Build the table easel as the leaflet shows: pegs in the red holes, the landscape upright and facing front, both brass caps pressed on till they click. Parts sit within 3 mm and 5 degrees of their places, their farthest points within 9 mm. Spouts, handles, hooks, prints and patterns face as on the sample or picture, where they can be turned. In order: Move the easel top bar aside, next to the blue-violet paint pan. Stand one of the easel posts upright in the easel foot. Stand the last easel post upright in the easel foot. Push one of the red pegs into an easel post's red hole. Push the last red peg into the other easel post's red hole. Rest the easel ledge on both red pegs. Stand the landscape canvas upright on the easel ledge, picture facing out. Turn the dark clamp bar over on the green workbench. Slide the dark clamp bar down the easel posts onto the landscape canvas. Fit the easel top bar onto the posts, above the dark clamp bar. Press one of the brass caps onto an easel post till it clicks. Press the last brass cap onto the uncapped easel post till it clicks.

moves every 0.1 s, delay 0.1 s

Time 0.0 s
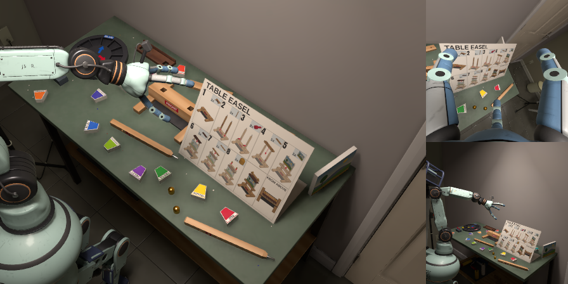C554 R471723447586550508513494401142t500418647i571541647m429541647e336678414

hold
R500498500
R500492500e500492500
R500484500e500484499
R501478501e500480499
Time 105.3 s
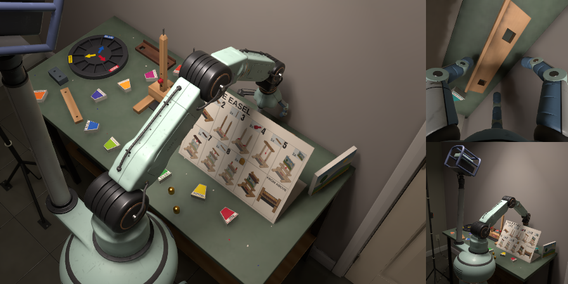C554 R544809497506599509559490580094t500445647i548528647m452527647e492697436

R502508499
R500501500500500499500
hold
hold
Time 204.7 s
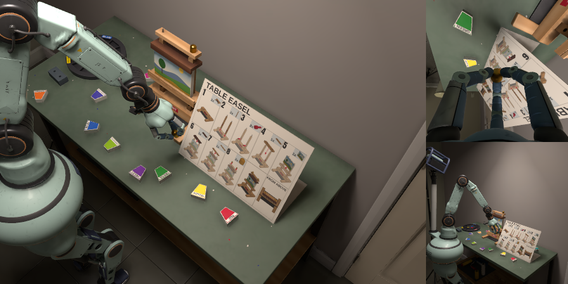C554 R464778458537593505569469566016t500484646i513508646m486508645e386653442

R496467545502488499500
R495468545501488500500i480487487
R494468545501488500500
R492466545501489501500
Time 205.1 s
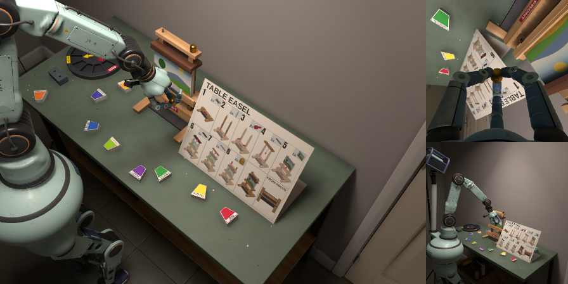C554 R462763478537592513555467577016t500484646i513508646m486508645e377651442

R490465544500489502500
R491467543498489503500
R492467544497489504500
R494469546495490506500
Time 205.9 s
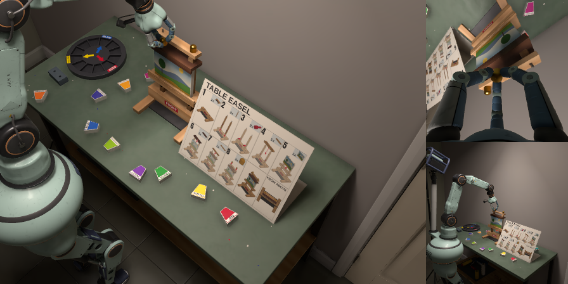C554 R455736516521597512532481593016t500484646i513507646m486508645e380653452

R496492534493492508500
R498497530494493507500
R501504523496495505500
R502506515498498503500
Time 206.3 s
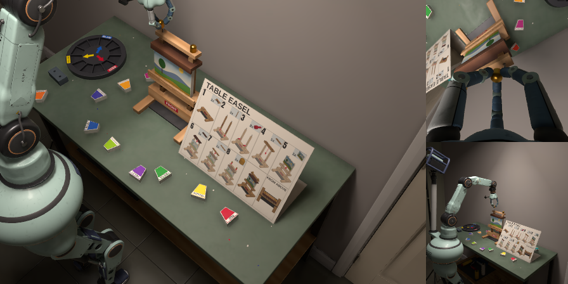C554 R453732531509600503522495597016t500484646i513507646m486508645e389661465

hold
R500501501
hold
R500500500
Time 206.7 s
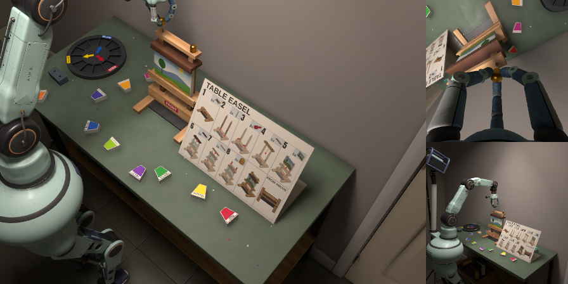C554 R454734535506600501520497598016t500484646i513507646m486508645e392664469

Ri481487488m519485487
hold
hold
R500501500499500500500
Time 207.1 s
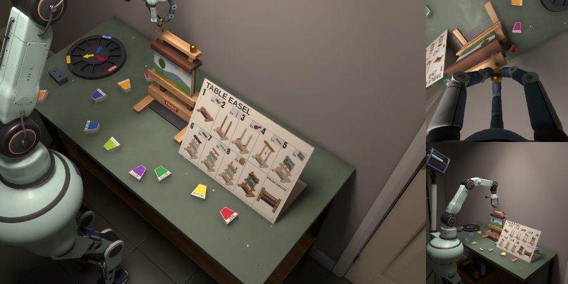C554 R454734535506600502520497598016t500484646i513507646m485508645e392664469

R501502500498500502500
R501504501497500503500
R501506501496500503500
R501505501496500503500
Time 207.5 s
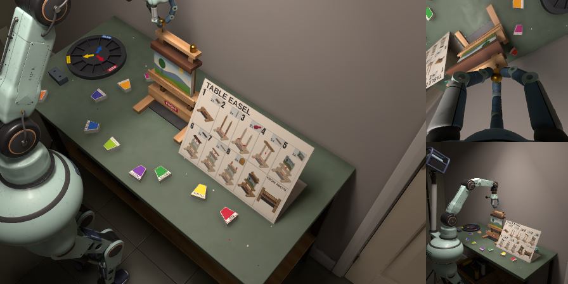C554 R454736535503600498520501598016t500484646i513507646m485508645e394666471

R501505501496500503500
R501505501496501503500
R501505501496501503500
R501505501496500503500
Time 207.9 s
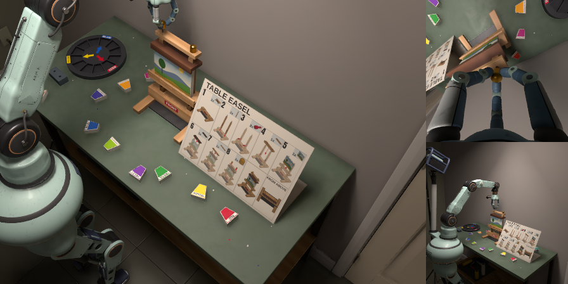C554 R454738536499600492521508598016t500484646i513507646m485508645e397670475

R500505501497500502500t500517491i482487488m519486488
R500505500498500502500
R500505500498500502500
R500505500
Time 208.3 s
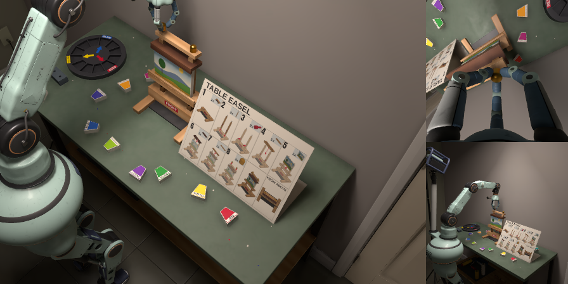C554 R454740536495599488520513597016t500484646i513507646m485508646e399673478

R500505500
R499505499499500500500
R499505499
R500505499
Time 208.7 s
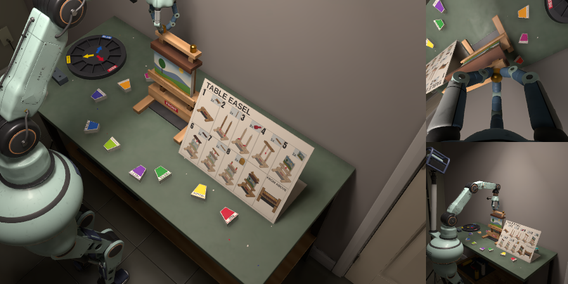C554 R454742535495599486520515597016t500484646i513507646m485508646e400674479

R500506499
R500507499
R500508500i483487489m518487488
R500510500
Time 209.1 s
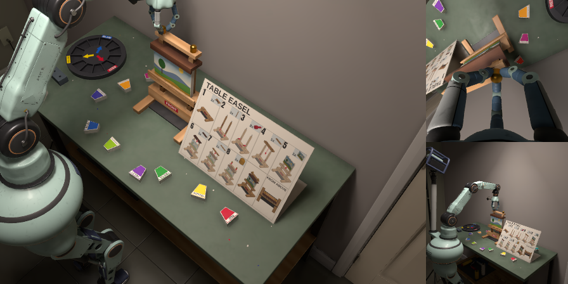C554 R454743535495599487520514597015t500484646i513507645m486508645e400674479

R499512499i483487488m519487487
R501500501i479488486m521488487
R501499501
hold
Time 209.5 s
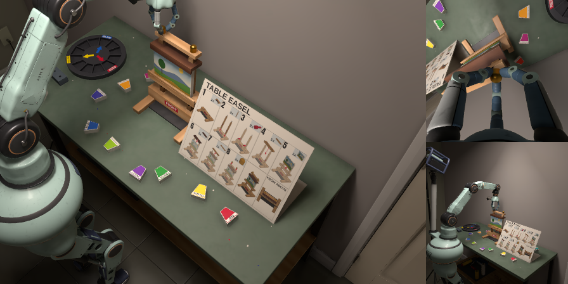C554 R454743535495599486520515597015t500484646i513507645m486507645e400675479

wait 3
Rt500511495i487493493m514493493
Rt500502499i498499499m503499499
Rt500498500i501501500m499501500
R500501500t500496500i503502500m497502500
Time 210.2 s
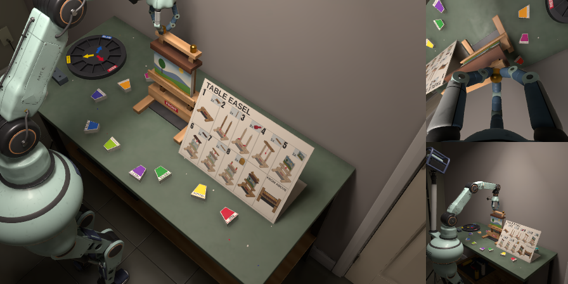C554 R454743535495599486520515597016t500483646i513507645m485508645e400675479

Rt500492500i507504500m493504500
Rt500492500i510506500m492505500
Ri507504501m495503501
hold
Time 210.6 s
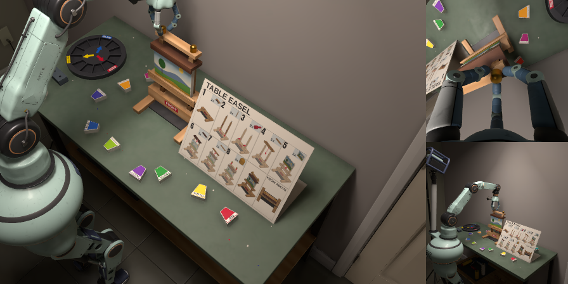C554 R454743535495599486520515597031t500475646i519511645m479511645e400675479

Ri501501501m499501501
hold
hold
R500493500504500497500t500490500i509505500m491505500
R501486499508499494500t500484501i514508500m486508500
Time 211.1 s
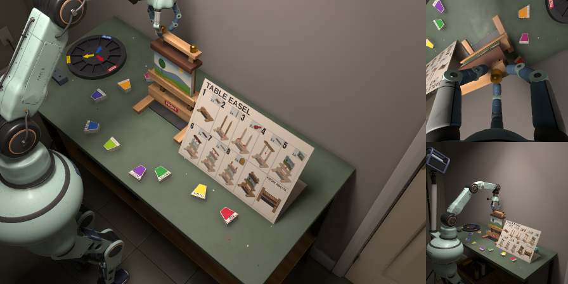C554 R454743535495599487520514597039t500473646i524513647m476513647e400675479

R503483495509495493500
R506486491509491493500
R510492488506487496500
R512499485502484499500
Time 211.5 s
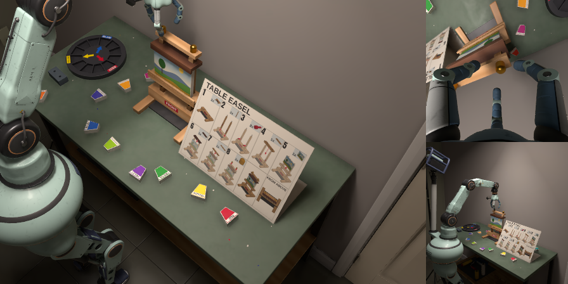C554 R456737533505600500511499599069t500458647i537521647m463521647e394666471

R513503484500482501500
R513503484500482501500
R513502483500482500500
R512503484500483501500
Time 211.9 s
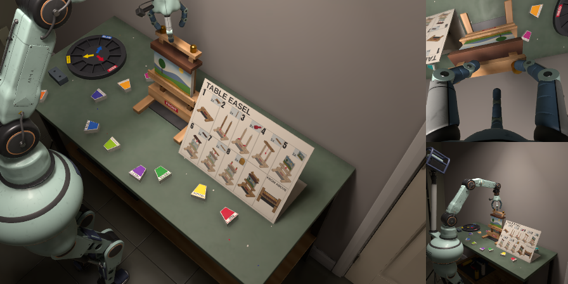C554 R462738526504600502485498599070t500457647i537521647m463521647e396665467

R509509488497487504500
R506515492494492506500
R502516497493496506500
R500513499494499505500
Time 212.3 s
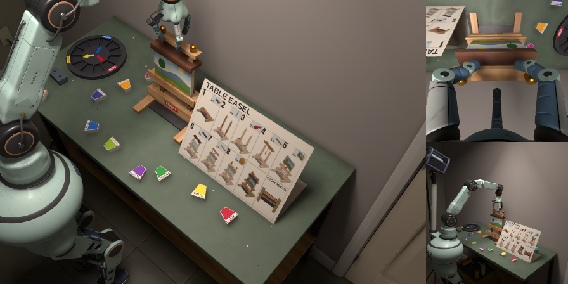C554 R465742521497600497468502595070t500457647i537521647m463521647e400667467

R498511498495500504500
R497507497496500503500
R496504496498500502500
R495500494
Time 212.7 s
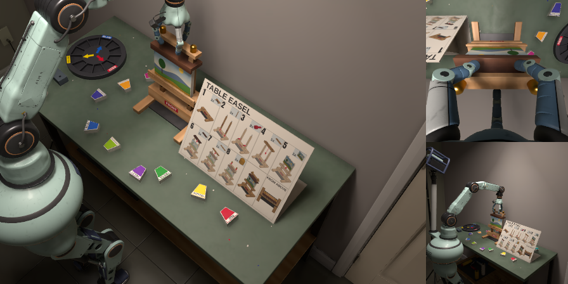C554 R464746520492599490467506594070t500457647i537521647m463521647e404671470

R494498493
R494499494
R495499495
R496499495
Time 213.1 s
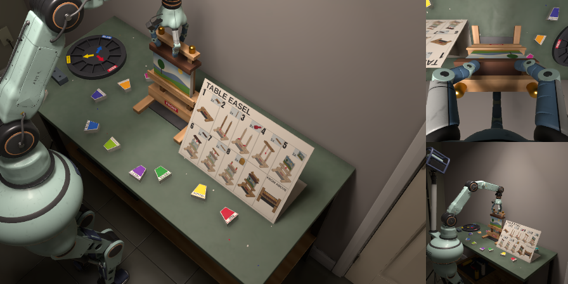C554 R462746518491599491467506594071t500457647i537521647m461522647e402669469

Rm504498500
R498500498
Rm507496499
Rm509496499
Rm510495499
R500500500m511494499
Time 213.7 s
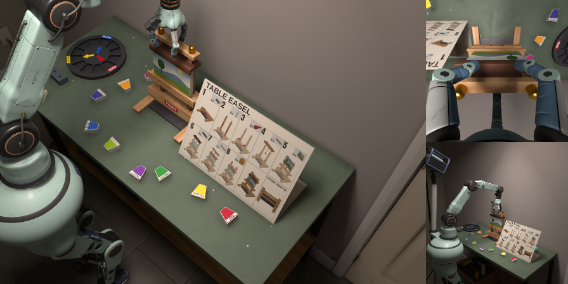C554 R461746517491599491467506594074t500457647i537521647m458524647e401668467

R501500502m511494499
R502500502m511494499
R502501502m511494498
R501501502
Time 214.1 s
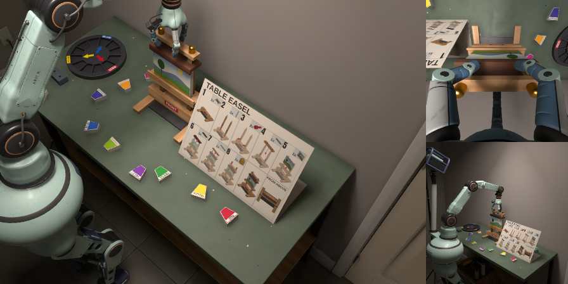C554 R462746518491599491467506594071t500457647i537521647m462522647e401669468

R501500501
R501500501
R501500501
R501500502
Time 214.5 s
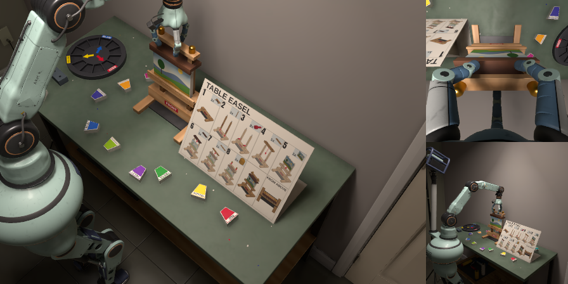C554 R463746519491599490467506594068t500457647i537521647m465520646e402670469

R501500502m504498499
R501500501
R502500501m502499500
R502500502m501500500
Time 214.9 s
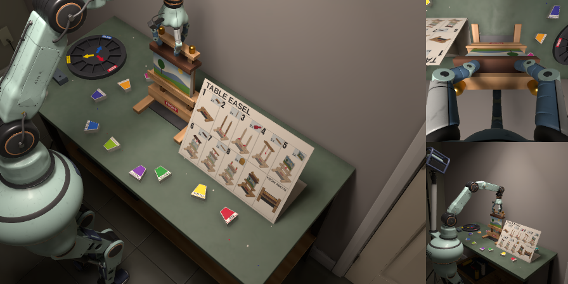C554 R463746519491599490467506594067t500457647i537521647m467519646e403670470

R502500502m499501501
R501500502
R501499502m498501500
R501496502502500498500m498501500
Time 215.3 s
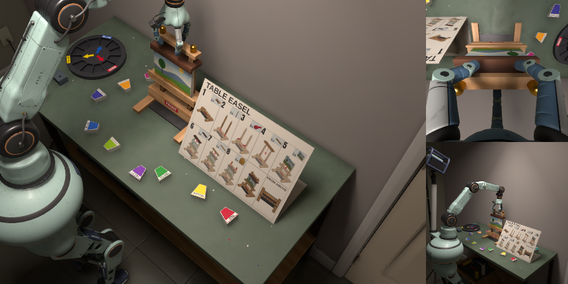C554 R464746520491599490467506594067t500457647i537521647m466520647e404671470

R502492502504500496500m497501500
R501488501505500495500m497501500
R501489501505500495500
R501492501504500497500
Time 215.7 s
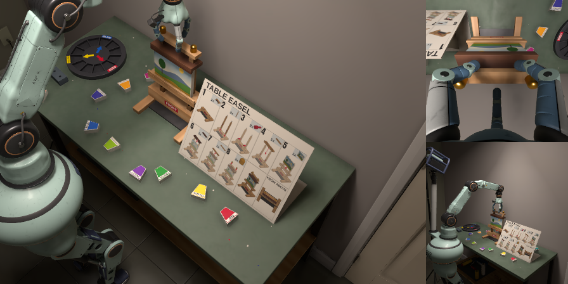C554 R465742521497600496468503595069t500457647i537521647m464521646e401669468

hold
hold
hold
hold
R500494500502500497500
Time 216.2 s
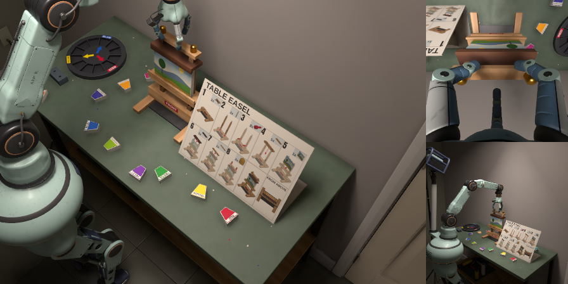C554 R465741521498600499468501595070t500457647i537521647m463521646e400667467

R500488499505501494500
R497486495507501493500
R493488491509500492500
R490495488509499491500
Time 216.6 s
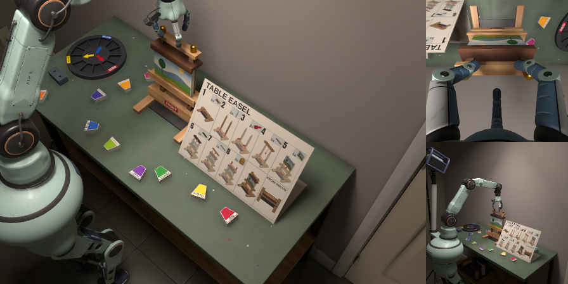C554 R465737521505600505468497595070t500457647i537521647m463521646e395663463

R486501484509500490500
R482505481508500491500
R480507477507500492500
R477513474506500494500
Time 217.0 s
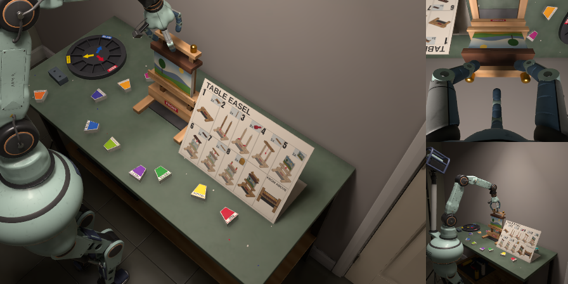C554 R459737514519596519467488594070t500457647i537521647m463521646e382654451

R475518472505500496500
R474524472503500498500
R474526472502500500500
R479523477500500502500
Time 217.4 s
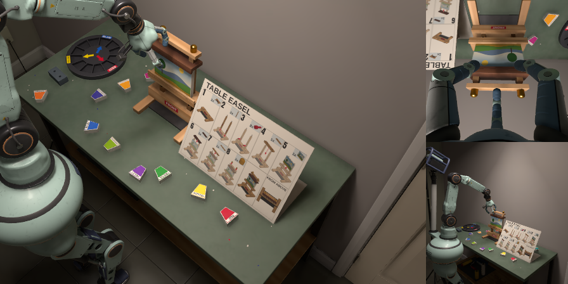C554 R449744503526593526466483592070t500457647i537521647m463521646e369649440

R485517483499500503500
R492509491
hold
hold
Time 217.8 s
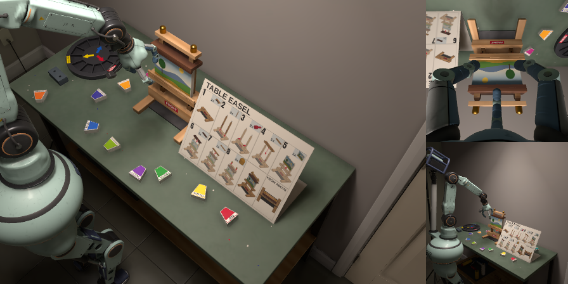C554 R442752495524593527466482592070t500457647i537521647m463521646e365648437

hold
hold
R500500500
hold
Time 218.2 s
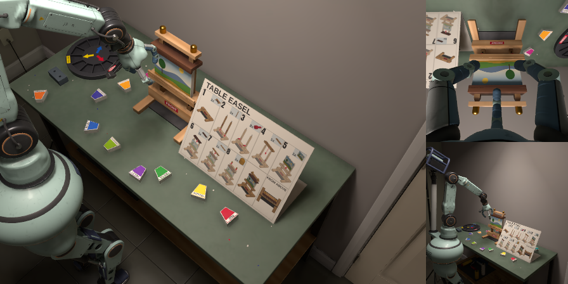C554 R442752495523594526466482592070t500457647i537521647m463521646e365648437

hold
hold
hold
hold
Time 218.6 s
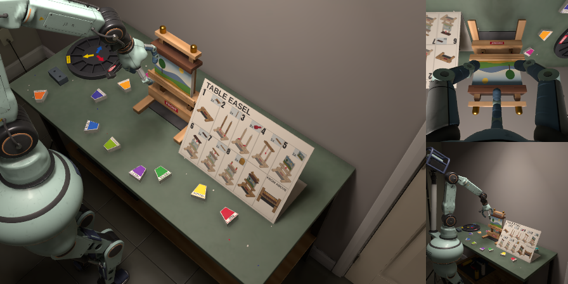C554 R442752495523594526466482592070t500457647i537521647m463521646e365648437

hold
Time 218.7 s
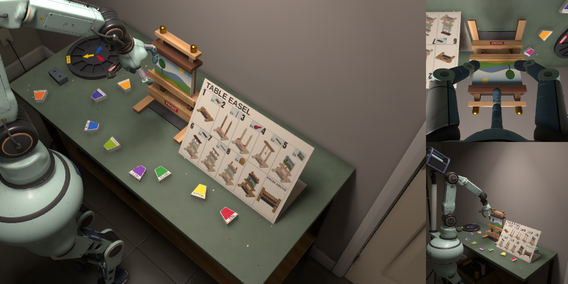C554 R442752495523594526466482592070t500457647i537521647m463521646e365648437

hold
hold
hold
hold
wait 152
done
